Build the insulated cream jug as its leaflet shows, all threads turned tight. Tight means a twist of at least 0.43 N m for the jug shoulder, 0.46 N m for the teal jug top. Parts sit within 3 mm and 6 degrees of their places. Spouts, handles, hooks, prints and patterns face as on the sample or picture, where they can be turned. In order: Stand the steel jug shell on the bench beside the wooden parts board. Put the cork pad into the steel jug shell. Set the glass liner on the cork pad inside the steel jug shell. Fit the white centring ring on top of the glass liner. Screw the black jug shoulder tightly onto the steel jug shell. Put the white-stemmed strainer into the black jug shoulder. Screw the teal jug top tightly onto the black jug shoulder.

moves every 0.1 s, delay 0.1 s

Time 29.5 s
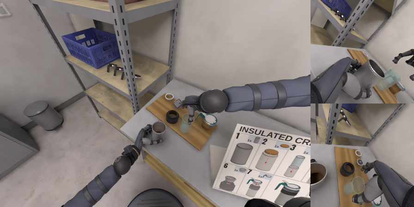C548 R542611339499600500495500600078t515501625i524593626m506593625r490540566l478539559e617536297 L505639327593519530531500405067t515493624i521412626m504411625r487413622l473414609e415627231

R504510502
R500506501
hold
hold
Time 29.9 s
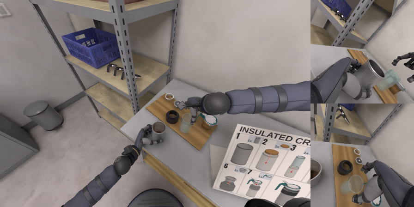C548 R544614340500600500495500600078t515501625i524593626m506593625r490540566l478539559e620538294 L505639327593519530531500405067t515493624i521412626m504411625r487413622l473414609e415627231

hold
hold
R499508499
R499516499
R500518500
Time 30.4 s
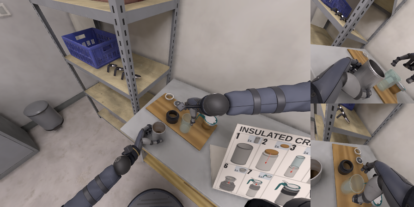C548 R544617339500600500495500600078t515501625i524593626m506593625r490540566l478539559e619539295 L505639327593519530531500405067t515493624i521412626m504411625r487413622l473414609e415627231

R500515500
R500509499
hold
R500500500
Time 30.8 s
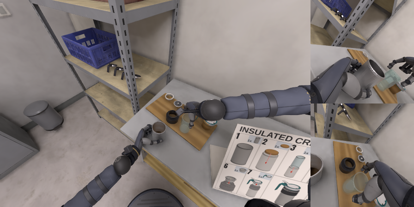C548 R544622339500600500495500600078t515501625i524593626m506593625r490540566l478539559e618543297 L505639327593519530531500405067t515493624i521412626m504411625r487413622l473414609e415627231

hold
Rt500503500i500498500m500496500
Rt500511500i500490500m500488500
Rt500511500m500488500
Rt500510500i500490500m500494500
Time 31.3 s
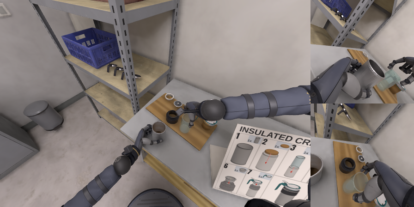C548 R544622339500600500495500600064t515507625i524587626m506586625r490540566l478539559e618543297 L505639327593519530531500405067t515493624i521412626m504411625r487413622l473414609e415627231

Rt500503500i500496500m501500500
Rt500499500i500501500m500499500
Rt500504500i500499500m500496500r500500499
Rt501511499i499495499m500493499r500500497l501500497
Rt501514499i499493499m500493499
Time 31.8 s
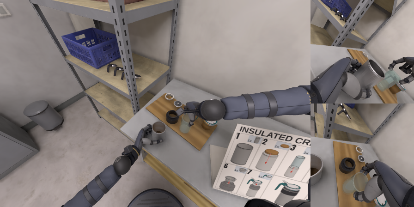C548 R544622339500600500495500600059t515509625i524583626m506584625r490540566l478539559e618543297 L505639327593519530531500405067t515493624i521412626m504411625r487413622l473414609e415627231

Rr500500497
R500499500t501515498i500492499m500491498r500500497l500500498
R500491500l500500498
R499481499r500500497l500501498
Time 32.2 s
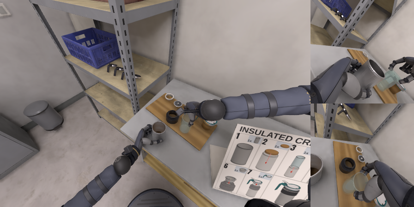C548 R544622339500600500495500600056t515511624i524582625m506582625r491540561l479539556e618543296 L505639327593519530531500405067t515493624i521412626m504411625r487413622l473414609e415627231

R495468498i499493500m500492499r500500497l501501498e501481496
R490459497e497476498
R482458495r499501498l500501498e490476504
R474463492e483477511
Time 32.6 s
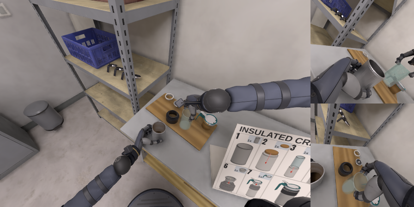C548 R541608338500600501495499600056t515511624i524582626m506582625r491540559l479540553e618536295 L505639327593519530531500405067t515493624i521412626m504411625r487413622l473414609e414627231

R465470490e473478519
R458476488r500501499l500501499e464479524
R452480486e456480527
R450482485e451482526
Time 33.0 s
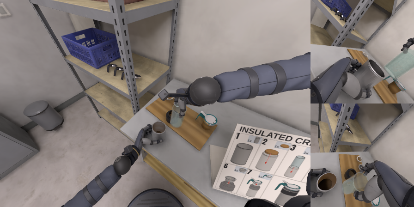C548 R526596334500600500495500600056t515511624i524582626m506582625r490541557l478542552e607527302 L505639327593519530531500405067t515493624i521412626m504411625r487413622l473414609e415627231

R454488486r500501499e453485521
R462494488e459490516
R477502493e474499511
R491508498e488503506
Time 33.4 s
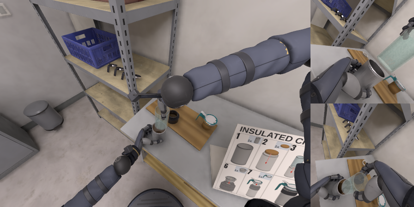C548 R508592328501600500495500600056t516511624i524582626m506582625r490542556l478542551e588521312 L505639327593519530531500405067t515493624i521412626m504411625r487413622l473414609e415627231

R499508499
hold
hold
R500499500
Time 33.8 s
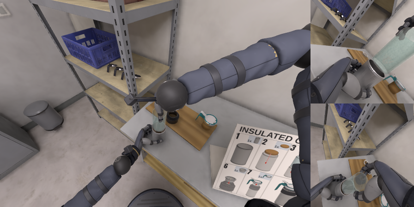C548 R507595328500600500495500600056t516511624i524582626m506582625r490542556l478542551e584522313 L505639327593519530531500405067t515493624i521412626m504411625r487413622l473414609e415627230

hold
hold
R501505500
R501510500500500501500
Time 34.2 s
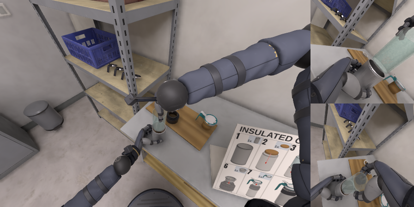C548 R507595328500600500495500600056t516511624i524582626m506582625r490542556l478542551e584522313 L505639327593519530531500405067t515493624i521412626m504411625r487413622l473414609e415627231

R500512500
R500513500
R500520500
R500527500
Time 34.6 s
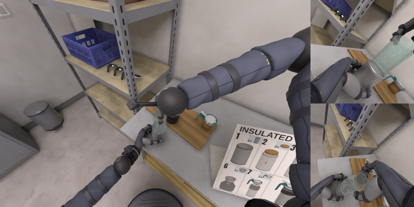C548 R507601328499600500495500600056t516511624i524582626m506582625r490542556l478542551e584525315 L505639327593519530531500405067t515493624i521412626m504411625r487413622l473414609e415627231

R500533500
R500534500
R500529500
R500522500
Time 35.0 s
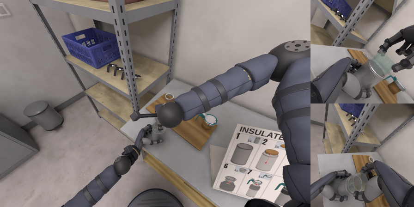C548 R507615328499600500495500600056t516511624i524582626m506582625r490542556l478542551e582534318 L505639327593519530531500405067t515493624i521412626m504411625r487413622l473414609e415627231

R500515499
R500509499
hold
R500500500t500515498m500491498r500501499
